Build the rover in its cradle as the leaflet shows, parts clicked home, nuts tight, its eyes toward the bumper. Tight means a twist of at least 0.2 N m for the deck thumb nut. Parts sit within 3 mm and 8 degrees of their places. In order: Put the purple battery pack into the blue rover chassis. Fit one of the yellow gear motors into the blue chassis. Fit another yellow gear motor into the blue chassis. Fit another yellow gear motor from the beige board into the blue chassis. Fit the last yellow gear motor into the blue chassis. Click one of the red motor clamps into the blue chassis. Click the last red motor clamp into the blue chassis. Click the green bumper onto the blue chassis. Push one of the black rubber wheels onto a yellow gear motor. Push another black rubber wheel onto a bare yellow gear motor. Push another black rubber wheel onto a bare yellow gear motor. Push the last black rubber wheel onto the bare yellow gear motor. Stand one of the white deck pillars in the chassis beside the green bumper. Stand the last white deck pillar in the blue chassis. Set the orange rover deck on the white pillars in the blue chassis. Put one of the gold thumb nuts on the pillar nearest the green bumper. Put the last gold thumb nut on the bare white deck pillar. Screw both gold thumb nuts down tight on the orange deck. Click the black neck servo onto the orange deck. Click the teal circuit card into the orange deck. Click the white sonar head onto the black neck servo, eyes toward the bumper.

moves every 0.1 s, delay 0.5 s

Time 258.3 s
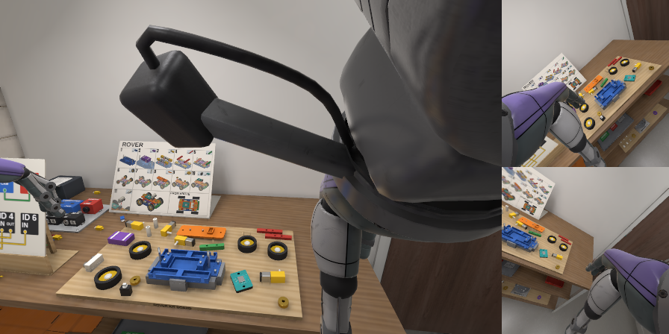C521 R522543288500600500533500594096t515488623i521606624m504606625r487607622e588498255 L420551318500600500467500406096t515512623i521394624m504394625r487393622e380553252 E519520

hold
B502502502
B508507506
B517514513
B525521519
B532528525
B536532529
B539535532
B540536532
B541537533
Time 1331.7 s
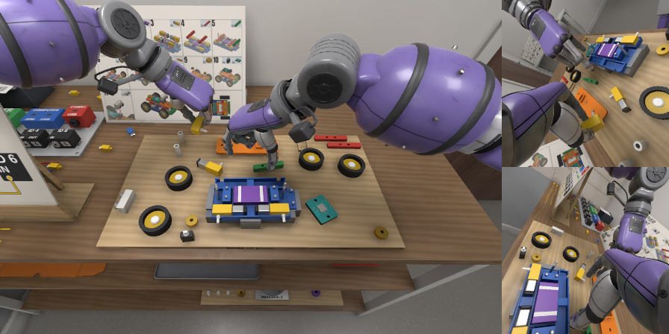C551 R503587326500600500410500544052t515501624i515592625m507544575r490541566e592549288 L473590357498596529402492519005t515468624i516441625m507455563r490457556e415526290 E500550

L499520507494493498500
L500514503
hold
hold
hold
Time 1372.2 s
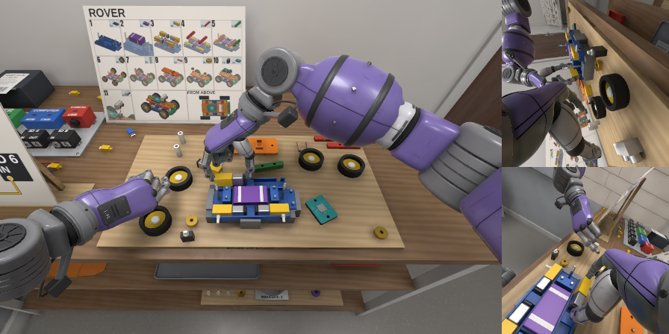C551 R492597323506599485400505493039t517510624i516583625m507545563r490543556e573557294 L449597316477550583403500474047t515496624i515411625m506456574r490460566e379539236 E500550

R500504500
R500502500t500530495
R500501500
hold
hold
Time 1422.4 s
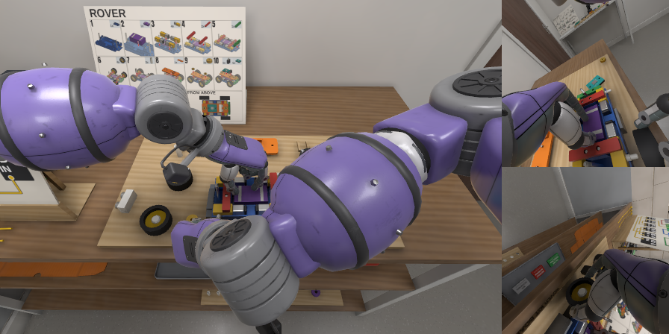C550 R488601293518574565403526497035t518513624i517580625m506545563r490543556e566543300 L501596315500600500403500474013t515474625i515436625m506456574r490459566e408542285 E500550

Lt500496500i500497501
R501500503501500500500 Lt501492498i501504499m500500499r500500499
R501500505501499500500 Lt501487497i502510497m500500497r500500497
R500501506501498500500
R500501506 Lt501483496i502512496m500500497r500500497
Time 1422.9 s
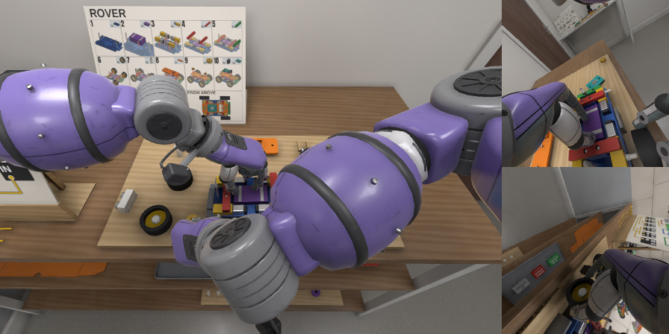C550 R488601294518574565403526497035t517513624i517580625m506545563r490543556e566543300 L501596315500600501403500474013t515474624i515435625m506456574r490459566e408542284 E500550

R500500506 Lt501483496i501508497m500500497r500500497
R501500506 Lt499502502i498488504m500500502r500500503
R501500507 Lt499504503m500501503
Lt499509504i498487504
Lt499509503i498489503m500500502r500500502
Lt499509502i498489502
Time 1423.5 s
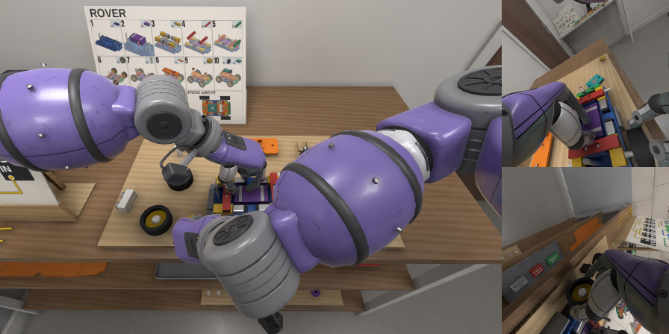C550 R488601295517573566404526496035t518513624i517580625m506545563r490543556e567542300 L500597315499600500403499474004t516470623i517447621m506456571r490459562e408542285 E500550

Lt499509502i498489502
R500501501 Lt499510502i498488502
Lt498511502i498488502
R499502500 Li498488502
Lt498512502i498488502
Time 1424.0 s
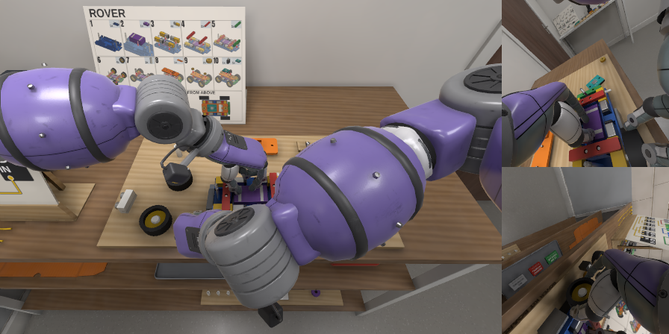C550 R488601297517573566403526496035t517513624i517580625m506545563r490543556e568542300 L501596315500600501403500474006t516469624i516439624m506457574r490460566e408542285 E500550

R500501501 Li498488502
Lt498513502i498487502
Lt498513502i498487501
Lt498514502
R500500505
R500500509 Lt498515501
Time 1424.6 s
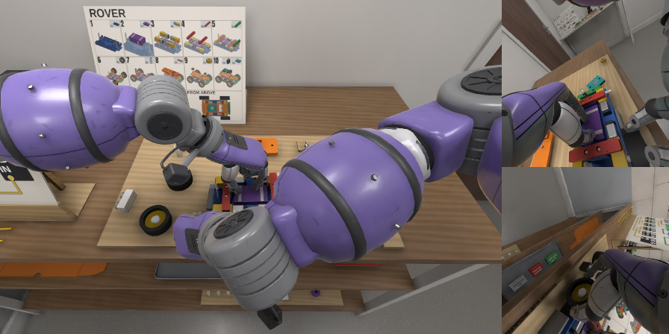C550 R488601297517573566403526496035t517513624i517580625m506545563r490543556e567542300 L501596315500600501403501474008t515470624i515436625m506457574r490460566e408542285 E500550

R500501512
R500501514t499536491 Lt498515502
R500501516 Lt498514502i499494502
R501501516 Lt499514502
R501502515 Li500496501
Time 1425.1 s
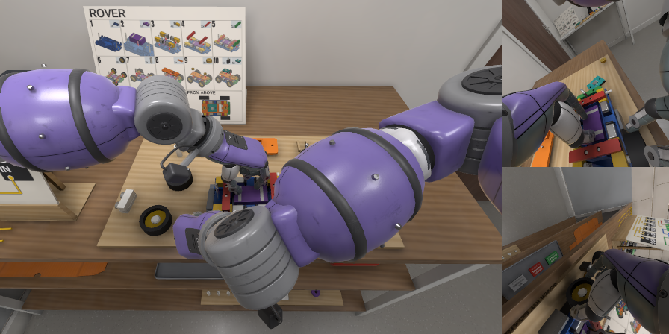C550 R488601297517573566403526496035t518513624i517580625m506545563r490543556e568542300 L501596315501600501403501474012t515470624i514430625m507457574r490460566e408542284 E500550

Lt500513502i500496501
R502502509 Li500497501
R502502505 Lt501511502
R502502503e498499500 Li500498501
R502502501t498535491i502465490
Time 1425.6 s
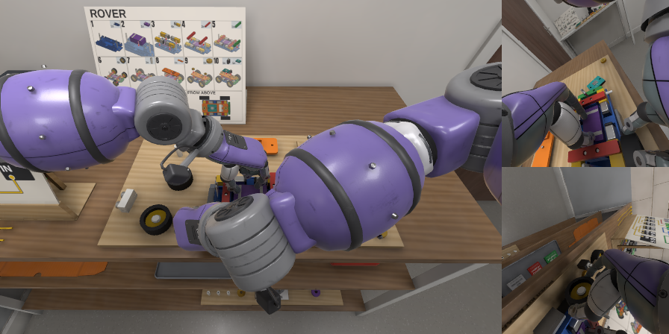C550 R487601300516574565404526495034t521513624i518580625m506545563r490543556e569541300 L501596316501600501403502474015t514474624i514430626m507457574r490460566e408543285 E500550

R501502501 Lt501510502i500498501
Lt501509501i500498500
Li500499500
Lt501508501
Rt500527494i501473494 L496515499
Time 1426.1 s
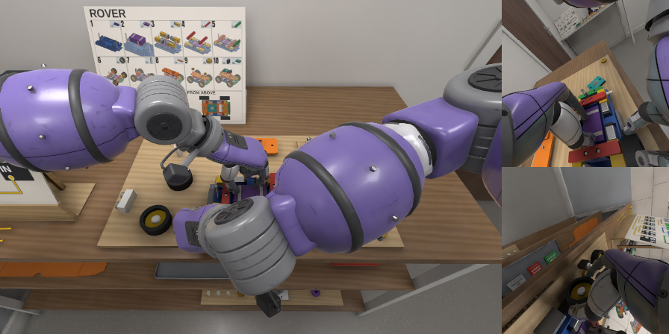C550 R487601299517574566403526496034t520513624i517580625m506545563r490543556e568541300 L501596315501600501403501474016t514475625i515431626m507457574r490460566e408542285 E500550

Rt500509499i500491499 L498508499499500501500t501507501
R500501501t500499500i500501500 L500501500500500500500t501506501i500501500
R500500501t500499500i501501500 L500500500
Rt500498500i501501500 L500500500t501502501
Rt500498500i501502500 Lt500498500i500501499
R500500500t499494500i500505500m500499502r500499502 L500499500t500497500
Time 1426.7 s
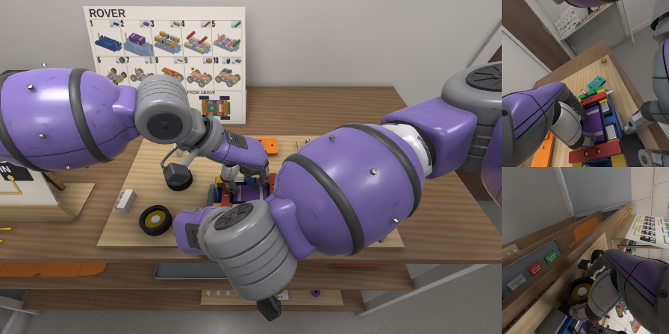C550 R487601298517573566403526496035t519513624i517580625m506545563r490543556e568541300 L501596315501600501403501474016t515475625i515431626m507457574r490460566e408542285 E500550

R500499499t497492500i498509500m500499505r500499505 L500498500t500495499i500501500
R499497497t497495500i498506500m500500506r500497507 L500495500t500495499
R498490493t497498500i498501500m500500506r500498507 L500488500
R498482490499500500500t498501500m500500506r500499505 L499481501500501500500
R501475492496499501500m500499505r500500503 L493476503500504500500
R506473498493498502500 L486475506500508500500
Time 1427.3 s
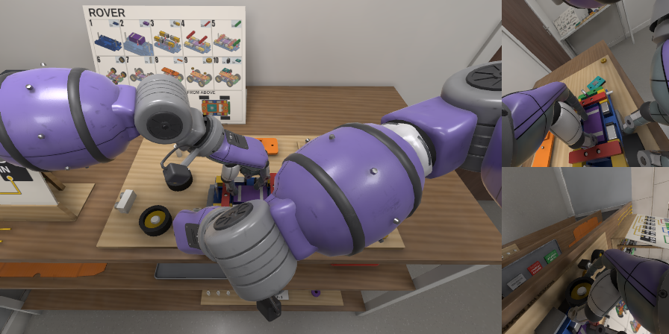C551 R487601298517573566403526496043t519507624i518586625m506545564r490543557e568541299 L501596315501600501403501474018t515478626i515433625m507457574r490460566e408542284 E500550

R513474508488496503500 L479479511500513501500
R518477516484495504500 L473484513499516501500e493492495
R523479523482495506500 L469488515499517500500e494496495
R526481526483495507500 L469491515499517500500e497500497
R533486532488494509500 L469496514499517501500e499501499
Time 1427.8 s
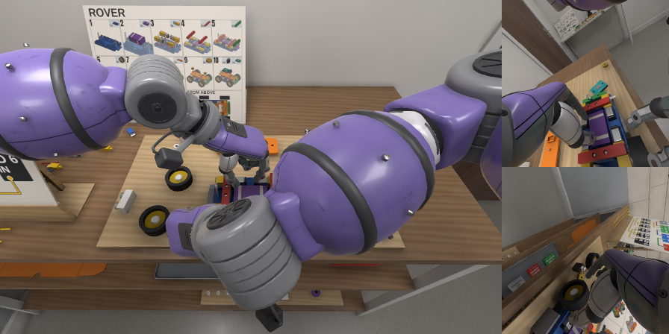C550 R487593295516576564403525494047t516504624i515589625m506544573r490540565e570535299 L499587315501600501402501478014t516474625i515433626m507457574r490460566e406538283 E500550

R538494537493493511500 L471501514500517501500e501501501
R542503539498493511500 L476507512500515501500
R541509537502493510500 L483509508500511501500
R541512536504494510500 L491507504500506500500
R541514536506494510500
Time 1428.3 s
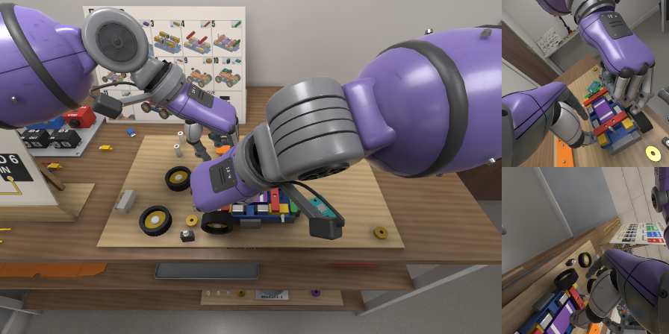C550 R498582304503591542403512480047t515504624i515589625m506544574r490540566e595526288 L485580322501600500400501506014t516474625i515433626m507457574r490460566e404537281 E500550

R540514535509493509500
R538516533512493508500e510521483 L500501500500500501500
R532516527516494507500e509517484
R524515520518495506500
R519514516519496504500
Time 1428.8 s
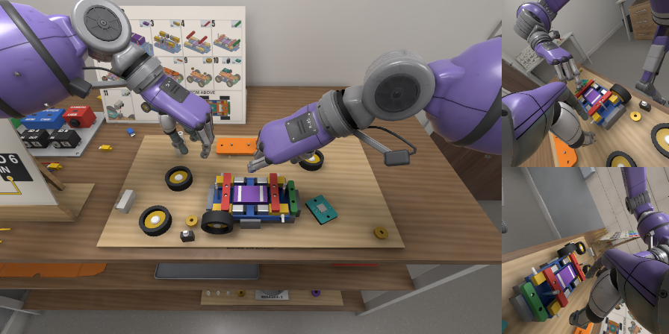C551 R518584323481589540405494469047t515504624i515589625m506544574r490540566e612536273 L475583327501600500403501526014t516474625i515433626m507457574r490460566e404538282 E500550

R517513514519496504500 L500499500
R515513512518497503500
R515514512518497503500
R511515509514498502500
R507517506509499502500
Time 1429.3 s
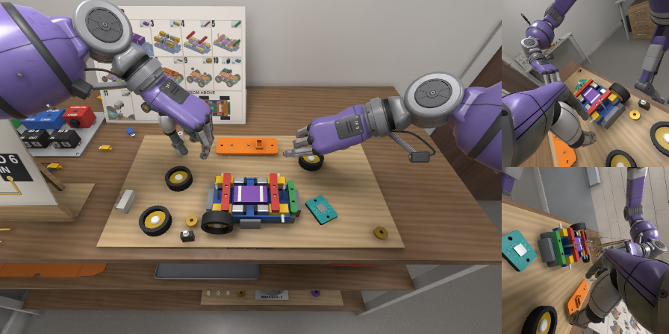C551 R534591338464573558410490457047t515504624i515589625m506544574r490540566e616546265 L475583327500600500403500526014t516474625i515433626m507457574r490460566e404538282 E500550

R503511503505499501500
R501505501
R500500500
hold
hold
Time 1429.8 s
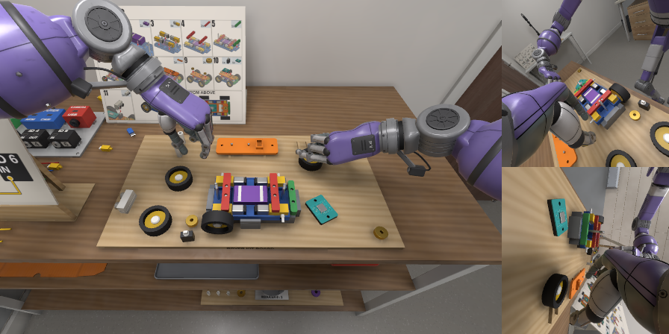C550 R541597344458554573413499451047t515504624i515589625m506544574r490540566e616553261 L475583327500600500403500526014t516474625i515433626m507457574r490460566e404538282 E500550

hold
R500499499
hold
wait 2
R500509500
R500518500t500503500i500497500e494514499
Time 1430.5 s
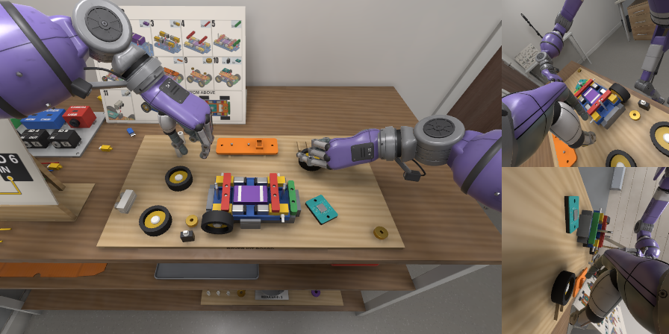C551 R541600345457550575413500450047t515504624i515589625m506544574r490540566e616556260 L475583327500600500403500526014t516474625i515433626m507457574r490460566e404538282 E500550

R500522500t500505500i500495500e493517498
R500520500i500495500e494516497
R500512500t500505500i500495500
Rt500504500i500495500
Rt500504500i500495500
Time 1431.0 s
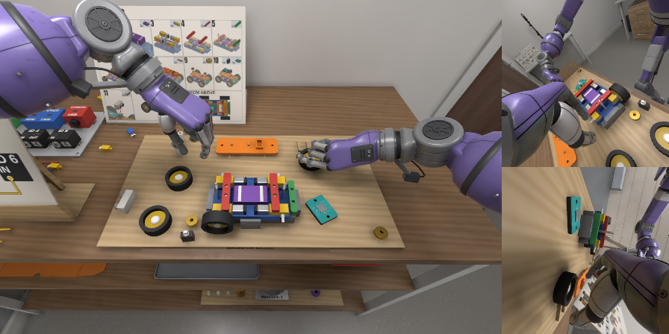C550 R541602345457550575413500450047t515505624i515589625m506544574r490540566e616556260 L475583327500600500403500526014t516474625i515433626m507457574r490460566e404538282 E500550

Rt499500500i500499500
Rt500513499i501487499m500500499r500500499
Rt501526496i502475495m500500497r500500497
R500499500t503535492i504466491 L502499499
R498491500497501499500m500500497r500500497 L514495493
R496483499493502498500t503537491i504466491m500500497r500500497 L528492486
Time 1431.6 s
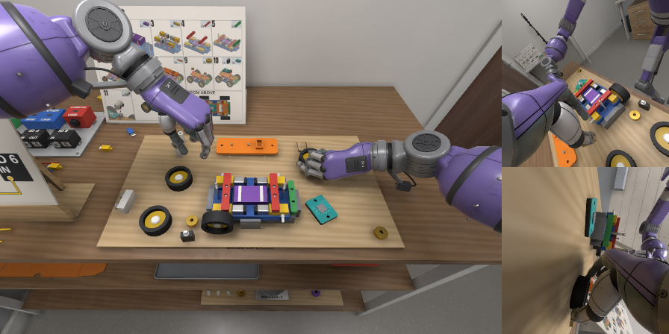C551 R541609345457550575413500450037t515510624i515582625m506544574r490540566e613563260 L475583327500600500403500526014t516474625i515433626m507457574r490460566e404538282 E500550

R493482498488503497500t503536491m500500497 L540500480
R491487497483504496500i502465490m500500497r500500497 L544513478e515504511
R490489498481505495500t504536491m500500497r500501497 L543524478e517508511
R489490498481505495500 L536528482e517511510
R489491497481505495500m500500497r500501498 L522527489
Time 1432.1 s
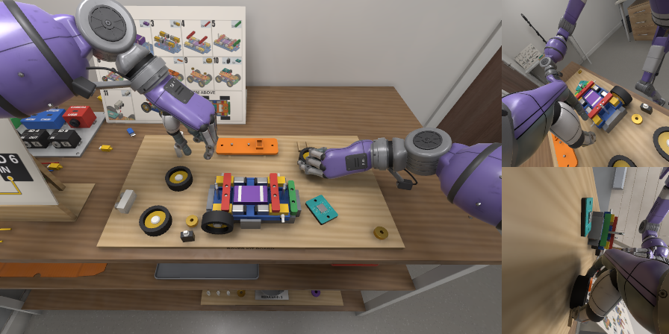C551 R541605344458554573413499451034t515513624i517580625m506544570r490540562e614560260 L481581324500600500403500526014t516474625i515433626m507457574r490460566e406538283 E500550

R489491497481505495500 L508524495
R489490498481505495500m500501498r500501498 L501518499
R489491498481505495500 L499513500
R489491498481505495500 L500509501
R490492499481505495500e485487519 L499511500
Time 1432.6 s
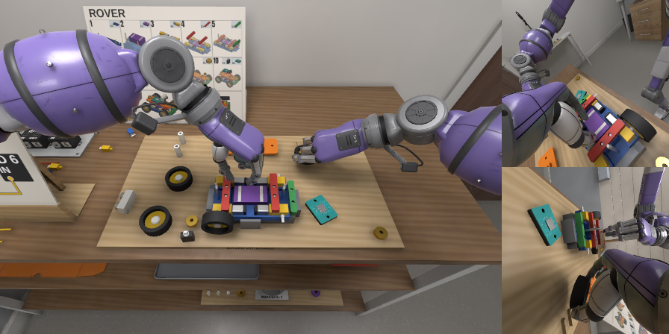C550 R536601343468575558409493459034t516513624i515580625m506544566r490541558e613552267 L499591315499600500403499526014t516474625i515433626m507457574r490460566e413540288 E500550

R490492499481505495500e483487520 L499514501t499498499
R490493500482505495500e482489519 L498516501
R489493500482505495500 Li499498500
R489493500481505495500 Lt499496500
R490494500481505495500 Li499497501
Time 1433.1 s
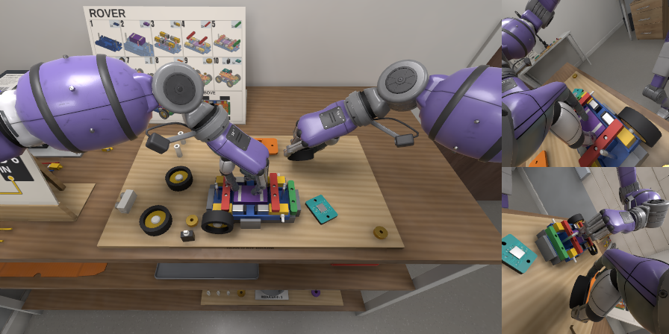C550 R531596340481594528405489472034t516513624i515580625m506545564r490542556e605545279 L501596315501600501403500526014t516474625i515435625m507457574r490460566e414545288 E500550

R490495500481505495500 Lt499496500
R490498500481505495500 Lt499496500
R490501500482505495500 Li499497501
R490504501482505495500 Lt499495500
R490507500482505495500 Lt498495499
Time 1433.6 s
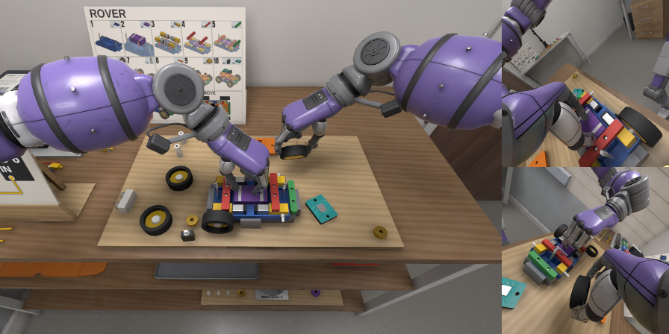C550 R526593338491600496402491484034t516513624i515580625m506545564r490542556e595541288 L501597315501600501403500526014t516474624i515435625m507457574r490460566e414545288 E500550

R490511499482505495500 Lt498495499
R491514498484504496500e473506509 Lt498495499i498497501
R495519498490502497500 Lt498494499
R498521498 Li499496501
R501515498 Li499496501
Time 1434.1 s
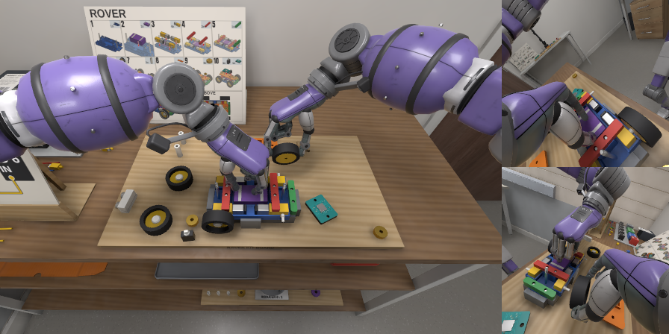C550 R521593336498593464400496496034t516513624i515580625m506545564r490542556e581542295 L501597315500600501403500526014t515474625i515434625m507457574r490460566e414545288 E500550

hold
R500501502 Lt499496500
Li499495501
hold
Lt500498500
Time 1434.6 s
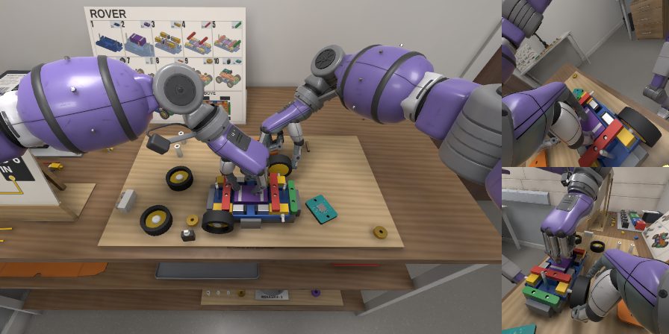C550 R519601334501587450400501500034t516513624i515580625m506545564r490542556e574546297 L501597315501600501403501526012t515472624i515435625m507457574r490460566e414545288 E500550

hold
R501501502
R501502503 Lt500499500i498495502
hold
R500501502 Lt500499500
L498516501t500499500
Li498493501
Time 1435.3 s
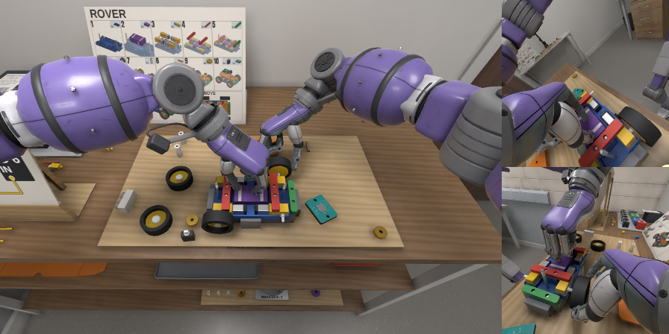C550 R519601334501587450400501500034t516513624i515580625m506545564r490542556e574546297 L501597315501600501403500526011t514471624i515434625m507457574r490460566e414545288 E500550

R500501501t502536491m500500499r499501500 Lt501499500
R500502499499499501500 Lt501500500i499492501
R500502497
R500501496499500500500
R501501496 Li498492501
hold
Li498491501
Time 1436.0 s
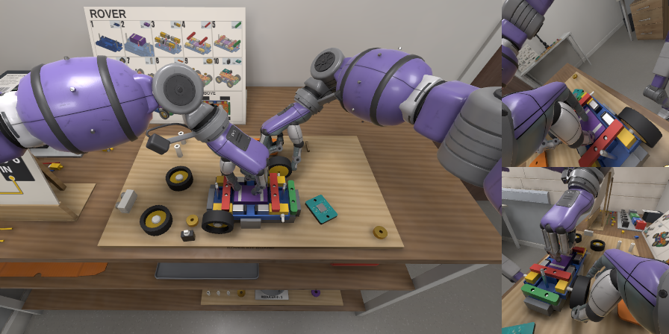C550 R519601334501587450400500499035t516513624i515580625m506545563r490543556e573547297 L501597315501600501403501526011t514472624i515435625m507457574r490460566e414545288 E500550

Lt501501501
hold
R500501500 Lt501502501
R500501496 Li498492502
R500501492 Lt501503501i498492502
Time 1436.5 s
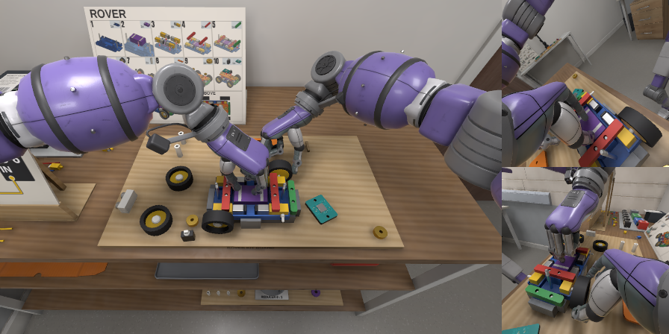C550 R519602332501586450400500499034t515513624i515580625m506545563r489543556e576547297 L501597315501600501403501526011t515472624i515435625m507457574r490460566e414545288 E500550

R500500491
R500501489 Lt501503501
R500502488
R499502489 Lt501504501
R499502491
R499503494 Lt500504501
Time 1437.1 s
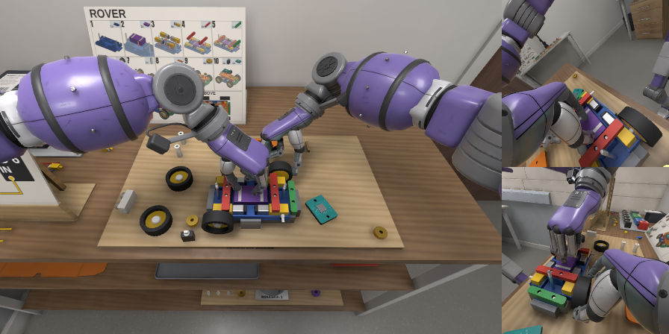C550 R519601330500587450400500500034t512513624i513580625m506545563r489543556e579547295 L501597314501600500404501526011t515471624i515434625m507457574r490460566e414545288 E500550

R499503499
R499503502
R499502504 Lt499505501
R499502504t506536492
hold
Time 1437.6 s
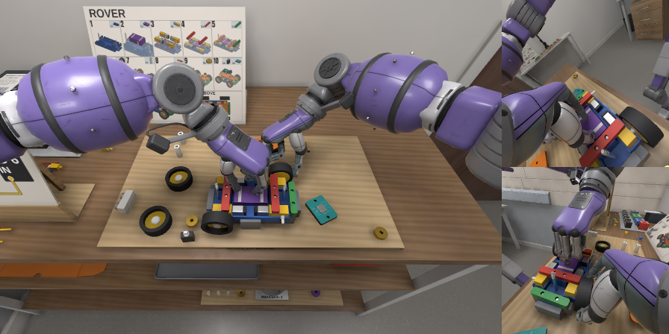C550 R519601328500587451400500500034t507513624i513580625m506545563r489543556e581546294 L501597315501600500404501526012t516472624i515434626m507457574r490460566e414545288 E500550

hold
Rt503536491 Lt499506501
hold
hold
R500501502t502528495i503474495 L499508500
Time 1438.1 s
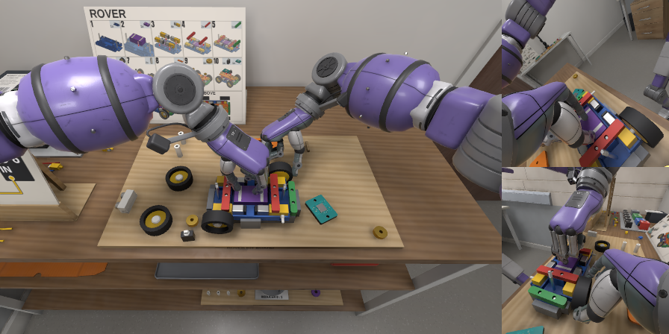C550 R519602330500586450400500499035t512512624i515579625m506545563r489543556e578547296 L501597315501600501403501526012t516472624i515434626m507457574r490460566e414545288 E500550

Rt501510499i501491499 L500502500500500500500t498506501
R500500502t500499500i500501500 L500500500
Rt499499500i499501500 Lt499500500
Rt499498500i499502500 Lt500497499
Rt500498500i500502500 L500500500i500500499
R500499501t500494500i500505500m500500502r500499502e500495501 L500499500t501497499i500501499
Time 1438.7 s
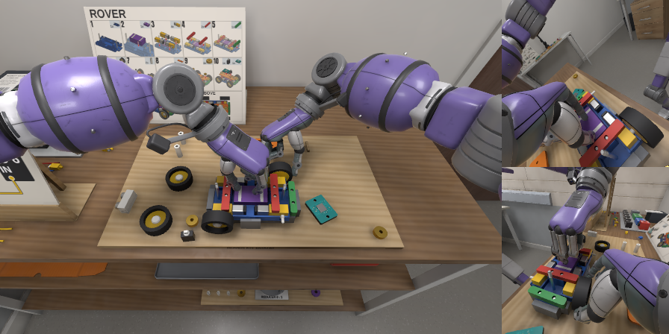C550 R518602330500586449400500499035t512512624i515580625m506545563r489543556e578547296 L501597315501600501403501526013t515473625i515433626m507457574r490460566e414545288 E500550

R500497502t502493500i500508500m500499506r500499505 L500496500i501503499
R500493504t503496500i500505500m500498507 L500487500i501505499
R500490505m500499507r501499505 L499478501501500500500i501505499
R501487507t502501500m500500506r501499505 L493475502506498500500i500504500e491482497
R502485506501500500500 L487477503511495500500i500502500
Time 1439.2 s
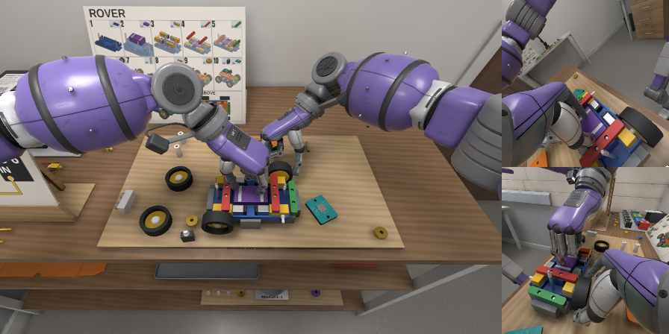C550 R519601330500586449400500499039t512509624i515583625m506545563r489543556e578547295 L501596314501600501403501526018t514474625i514427627m507457574r490460566e414545288 E500550

R503482497504498501500r500499503 L481482504515493500500
R506481486507497501500t500503500i500497500m500500501r500499502 L479488505516492500500t500504500i500497500
R508480480509496501500t500509500i500491500 L478495506517492500500t500509500i500491500
R508479478510495501500t500512500i500488500 L477501507518492500500t500514500i500486500
R507479478510495502500t500512500i500488500 L476507507518492500500t500517500i500483500
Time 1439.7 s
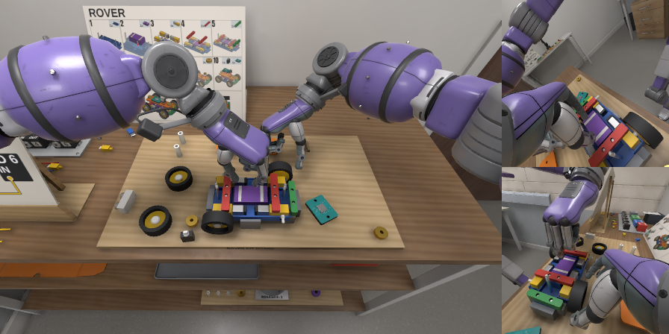C551 R519597332500586449400500499047t515504624i515589625m506543572r490542563e576544296 L500588315501600504403500525013t515473624i515433625m507457574r490460566e412541287 E500550

R507478479510495502500t500510500i500488500e527485485 L476510507518492500500t500515500i500485500
R507478479509495501500t500509500i500489500e524484485 L476511507518492500500
R507477479509495501500t500508500i500495500e522486485 L476512507518492500500
R507479479509495502500t500501500i500499500e521489484 L476512507518492500500
R508480479509495502500t501507499i501490498m500500499r500500499 L477512508518492501500
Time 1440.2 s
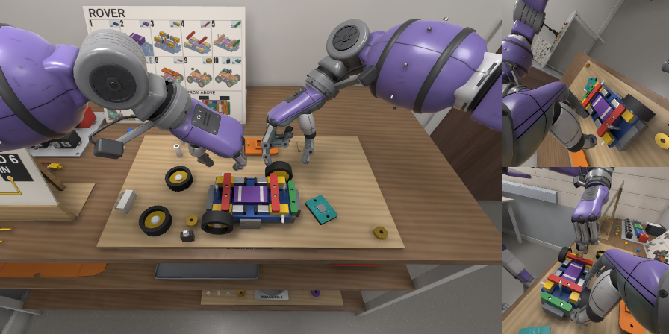C551 R522586325502593463400499492033t515513624i515579625m506543574r490540566e592537290 L488583319498593536401494509029t515483624i515423626m506457574r490460566e397537275 E500550

R508483479509496501500t500501500i500498500m500500501r499500500 L477513508518492501500
R508487479509496501500t500504499i500496499m500500501r499500500 L477515508518491500500
R507495479509495501500t501516496i502487496m500500498r500500498 L478516507518492500500
R507502481508495501500t500502500i500498500m500501500r501500500 L480517507518492500500
R506506484506497501500t501510498i501491498m500500498r501500499 L484519505514494501500
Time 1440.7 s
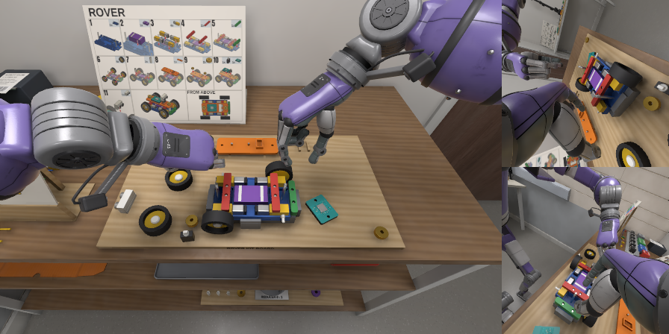C550 R526575315502598480401498483017t515524624i515569625m506543574r490540566e604530282 L475588324491577563400494492047t515496624i515411626m506457574r490460566e388542261 E500550

R504507488505498501500t499492502i498510502m500500501r500500502 L490518504510496501500
R503505492i499508502m500500501r500500501 L495512502
L499505501
hold
hold
